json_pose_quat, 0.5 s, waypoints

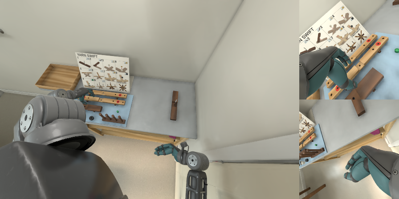R 252 79 172, -87 36 -33, 46 37 -80, 10, tips 15 34 125, 21 59 125, 4 59 125, -12 60 122. L 4 625 128, 0 0 -100, -82 -58 0, 57, tips 15 -10 124, 24 -83 126, 7 -83 125, -10 -40 66. Base. Head 61 62. Camera 191 56 878, 23 41 -88, 87 -49 0
{"right": {"position": [0.252, 0.079, 0.172], "rotation": [0.549, -0.530, -0.621, 0.179], "gripper": 0.010, "thumb": [0.015, 0.034, 0.125], "index": [0.021, 0.059, 0.125], "middle": [0.004, 0.059, 0.125], "ring": [-0.012, 0.060, 0.122]}, "left": {"position": [0.004, 0.625, 0.128], "rotation": [0.002, 0.888, -0.460, 0.001], "gripper": 0.057, "thumb": [0.015, -0.010, 0.124], "index": [0.024, -0.083, 0.126], "middle": [0.007, -0.083, 0.125], "ring": [-0.010, -0.040, 0.066]}, "base": [0.000, 0.000, 0.000], "head": [1.057, 1.081]}

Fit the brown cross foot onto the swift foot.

{"right": {"thumb": [0.015, 0.034, 0.124], "index": [0.021, 0.060, 0.125], "ring": [-0.013, 0.060, 0.122]}, "left": {"position": [-0.095, 0.670, 0.075], "rotation": [0.002, 0.945, -0.328, -0.003], "gripper": 0.058, "thumb": [0.015, -0.011, 0.124], "index": [0.024, -0.082, 0.126], "middle": [0.007, -0.082, 0.125]}, "head": [1.056, 1.081]}
